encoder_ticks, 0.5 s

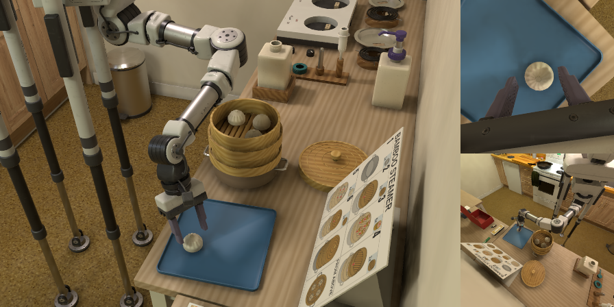R joints 25 91 102 97 109 71 -72, 441 -559 58, 19 -26 -95, -81 -58 0, 60. Torso joints 669. Base. Camera 537 -1369 972, 0 77 -64, 100 -3 -3
2329,3080,3211,3148,3286,2857,1229,60,669,0,0,2048

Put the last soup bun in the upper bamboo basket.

2336,3055,3238,3138,3321,2838,1216,60,669,0,0,2048
